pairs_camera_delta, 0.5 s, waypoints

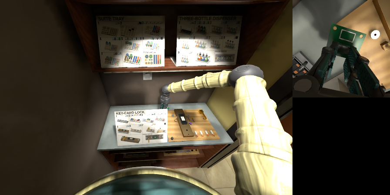R 178 103 996, 0 76 65, 67 48 -57, 23. Base. Camera 845, 0 -76 -65

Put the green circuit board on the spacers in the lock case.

position x=-195 y=+10 z=-15 rotation rx=+0.4 ry=-26.7 rz=-22.7 grip=-9 | base forward=+0 left=+0 turn_left=+0.0
